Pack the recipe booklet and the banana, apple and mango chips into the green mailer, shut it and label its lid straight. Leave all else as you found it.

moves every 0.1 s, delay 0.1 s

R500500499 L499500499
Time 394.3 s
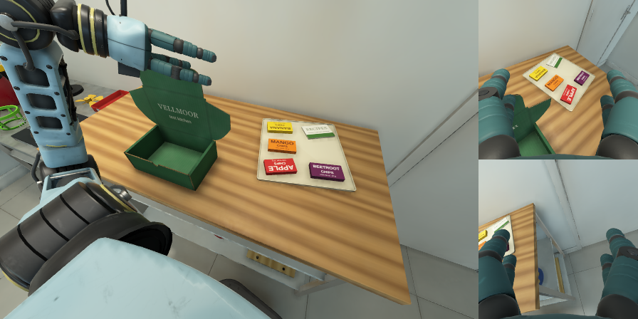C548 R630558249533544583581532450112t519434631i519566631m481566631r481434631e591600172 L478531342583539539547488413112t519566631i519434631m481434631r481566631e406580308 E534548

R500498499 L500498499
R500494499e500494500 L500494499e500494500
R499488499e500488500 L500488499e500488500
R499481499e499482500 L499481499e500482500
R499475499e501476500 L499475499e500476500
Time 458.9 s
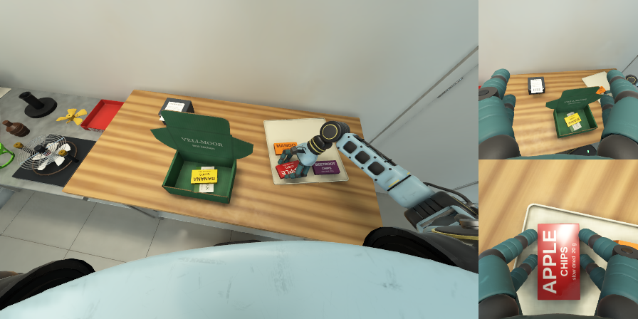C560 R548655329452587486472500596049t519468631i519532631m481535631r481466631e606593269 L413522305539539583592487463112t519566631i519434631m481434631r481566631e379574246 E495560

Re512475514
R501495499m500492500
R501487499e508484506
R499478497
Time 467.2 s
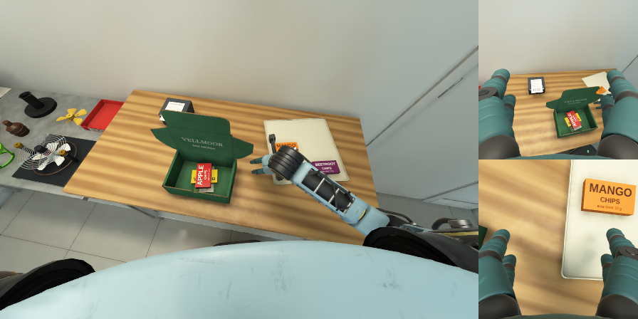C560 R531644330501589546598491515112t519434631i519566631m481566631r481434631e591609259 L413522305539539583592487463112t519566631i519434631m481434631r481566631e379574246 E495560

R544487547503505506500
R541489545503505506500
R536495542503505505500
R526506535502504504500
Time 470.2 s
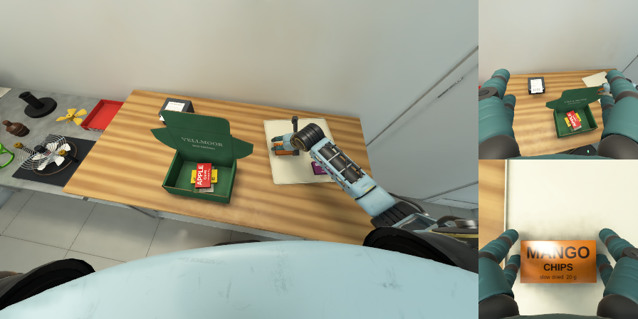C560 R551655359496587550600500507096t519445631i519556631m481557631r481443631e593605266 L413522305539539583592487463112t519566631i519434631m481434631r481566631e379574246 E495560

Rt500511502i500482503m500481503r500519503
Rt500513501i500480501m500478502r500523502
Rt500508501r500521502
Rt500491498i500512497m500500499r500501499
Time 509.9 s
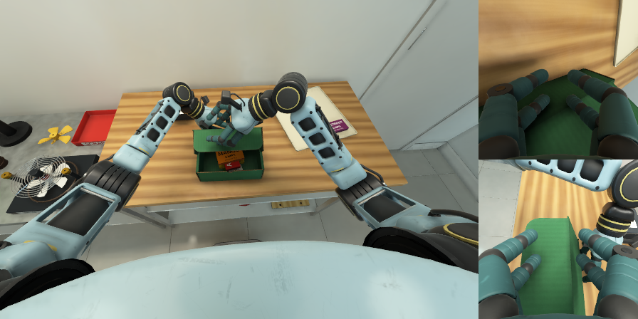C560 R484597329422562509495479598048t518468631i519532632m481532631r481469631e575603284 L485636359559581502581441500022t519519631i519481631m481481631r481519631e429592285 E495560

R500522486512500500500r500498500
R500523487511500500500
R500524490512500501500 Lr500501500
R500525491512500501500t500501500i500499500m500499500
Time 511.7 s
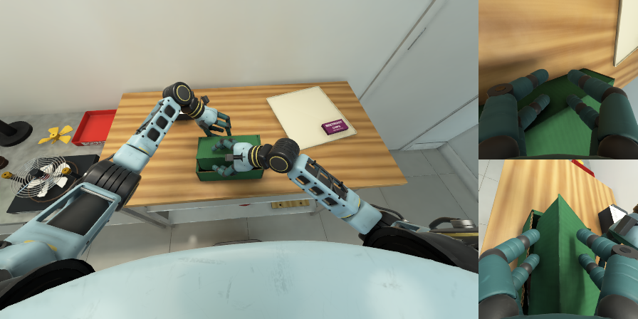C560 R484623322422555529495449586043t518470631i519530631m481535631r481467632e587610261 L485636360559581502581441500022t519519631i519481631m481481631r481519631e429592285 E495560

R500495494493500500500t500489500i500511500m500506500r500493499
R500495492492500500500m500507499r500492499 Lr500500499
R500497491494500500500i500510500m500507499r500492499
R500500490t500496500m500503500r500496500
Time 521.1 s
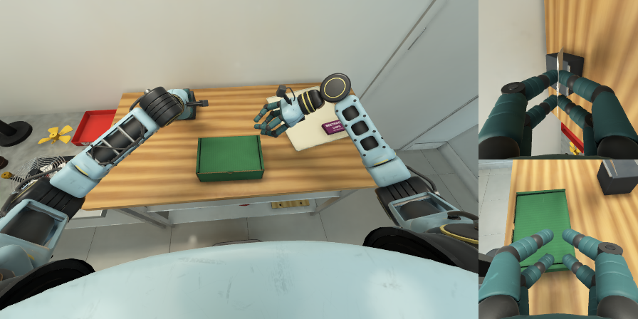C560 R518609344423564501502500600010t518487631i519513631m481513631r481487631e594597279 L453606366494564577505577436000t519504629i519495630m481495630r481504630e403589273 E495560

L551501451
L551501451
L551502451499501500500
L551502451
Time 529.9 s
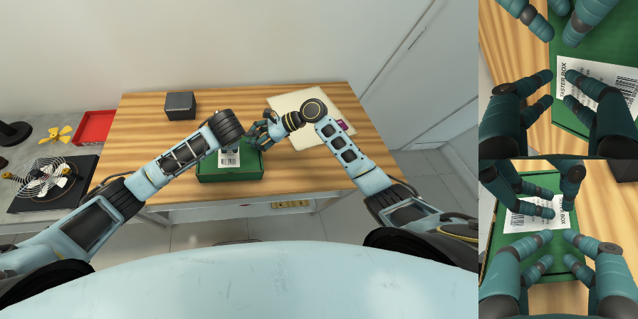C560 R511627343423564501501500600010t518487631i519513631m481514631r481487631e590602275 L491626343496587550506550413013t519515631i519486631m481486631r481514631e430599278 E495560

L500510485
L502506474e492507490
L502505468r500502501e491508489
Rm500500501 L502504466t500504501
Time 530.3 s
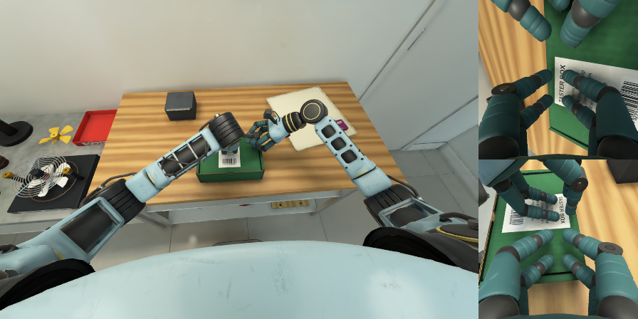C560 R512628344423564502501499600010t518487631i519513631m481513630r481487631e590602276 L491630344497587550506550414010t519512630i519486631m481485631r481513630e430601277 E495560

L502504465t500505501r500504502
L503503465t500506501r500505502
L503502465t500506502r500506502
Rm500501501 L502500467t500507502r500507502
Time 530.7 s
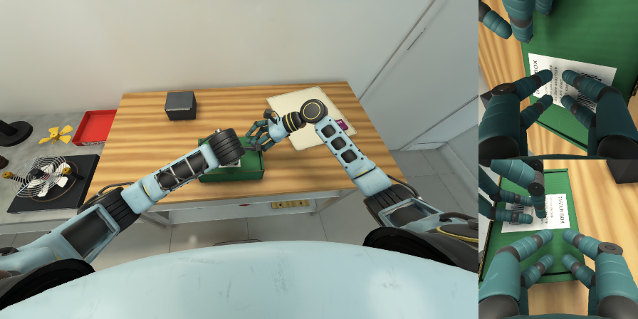C560 R512628344423564502501499600010t518487631i519513631m481512630r481487631e590602276 L492630332497586550506550414010t519512630i519486631m481485631r481512630e427603273 E495560

L502491474r500507502
L501482483t500506502r500506502
L501482491t500502501r500502501
Rm500502502 Lt500498499r500498499
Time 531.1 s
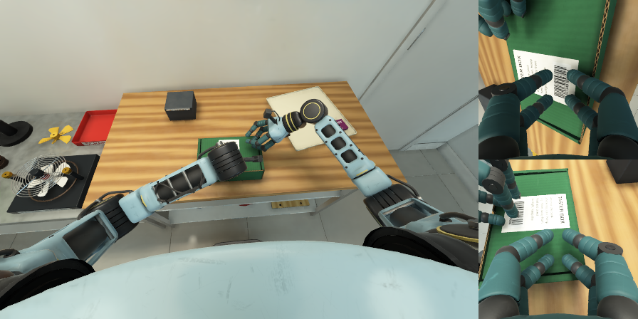C560 R512628344423564502501499600010t518487631i519513631m481512631r481487631e590602276 L492628323497586550506550414016t519518632i519486631m481485631r481518632e427605271 E495560

Lt500496499r500497499
hold
hold
hold
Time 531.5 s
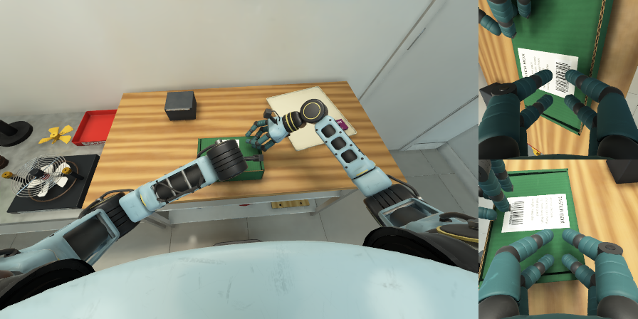C560 R512628344423564502501499600010t518487631i519513631m481512631r481487631e590602276 L492625322496587550506550414013t519515631i519486631m481485631r481516631e427605271 E495560

hold
Rm500503501
L501499499
hold
hold
Rm500503502 L501500500
Rm500504502 L501500500
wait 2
R500500498 L500492500
R501494499t500494500i500507500m500511501r500494500 L499483500t500506500i500493500m500493500r500506500
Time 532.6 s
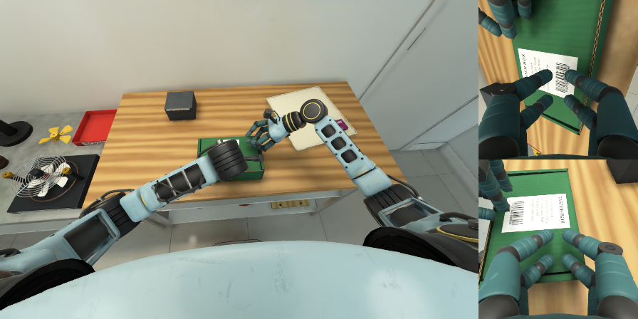C560 R512628344423564502501499600010t518487631i519513631m481512631r481487631e590602276 L493625322496587550506550414013t519515631i519486631m481485631r481516631e428605271 E495560

R503486500t500482500i500519500m500525500r500482500 L493474501500498499500t500518500i500481500m500482500r500517500e499493508
R506479501t500476500i500524500m500533498r500476500 L484472503500496497500t500522500i500477500m500478500r500522500e493493506
R511475500m500519499 L468475506499493494500i500482500m500482500e480495499
R515474501m500507499 L454481508499490492500
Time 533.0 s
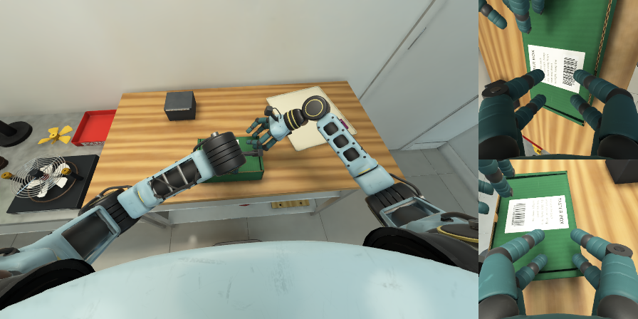C560 R512625344423564501501500600030t518476631i519522631m481527632r481478631e590601276 L491619322497587550507550414034t519526631i519476631m481476631r481524632e427603272 E495560

R522475503i500505500m500498500r500495500 L446485510499488491500
R529477505 L443487512499487490500
R534479506 L443487512499487490500
R536479506 L443487512499487490500
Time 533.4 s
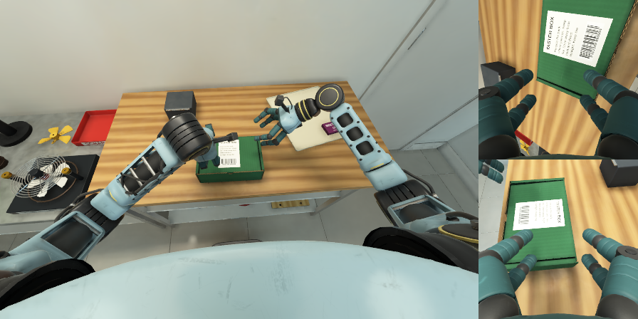C560 R520616345423564501502500600059t518462631i519537631m481539631r481463631e595598277 L474612326500588548524547415059t519538631i519462631m481462631r481538631e416603268 E495560

R535479506 L442487512499487491500
R532480506 L444487512499488491500
R528483505 L450489510499489492500
R523486504 L459491508500491493500
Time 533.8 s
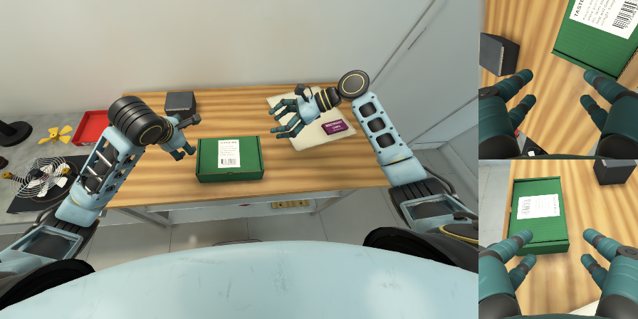C560 R532609348423564501502500600060t518462631i519537631m481538631r481462631e599594277 L455607330504588547542541419059t519538631i519462631m481462631r481538631e406601261 E495560

R515491502 L474494505500494496500e488495492
hold
R502499499
hold
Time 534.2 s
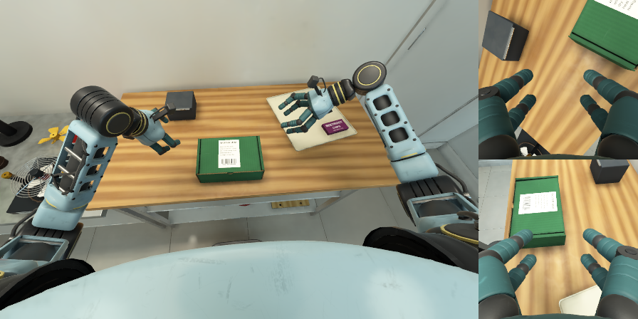C560 R538605349423564501501500600060t518462631i519537631m481538631r481462631e602591278 L444605332506588547550538423059t519538631i519462631m481462631r481538631e402600257 E495560

hold
hold
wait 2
L499500498
hold
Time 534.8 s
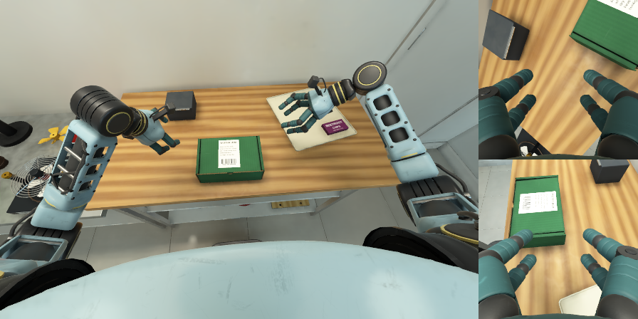C560 R538605349423564501501500600060t518462631i519537631m481538631r481462631e602591278 L444605332505588547551538423059t519538631i519462631m481462631r481538631e401599257 E495560

hold
hold
L500500498
hold
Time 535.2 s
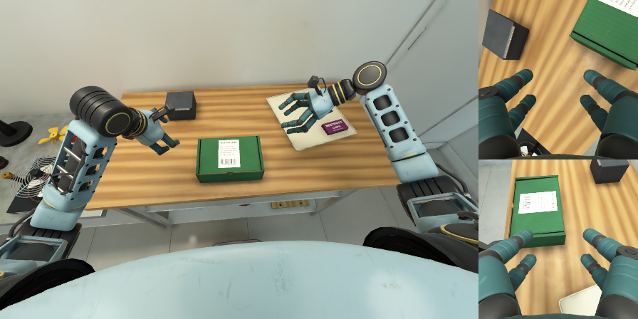C560 R538605349423564501501500600060t518462631i519537631m481538631r481462631e602591278 L444605332505588547551538423059t519538631i519462631m481462631r481538631e401599257 E495560

hold
hold
hold
hold
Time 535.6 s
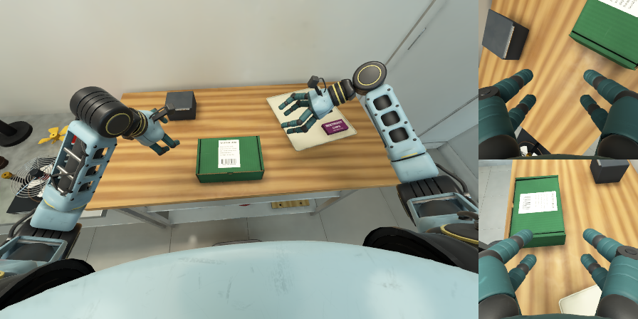C560 R538605349423564501501500600060t518462631i519537631m481538631r481462631e602591278 L444605332505588547551538423059t519538631i519462631m481462631r481538631e401599257 E495560

done
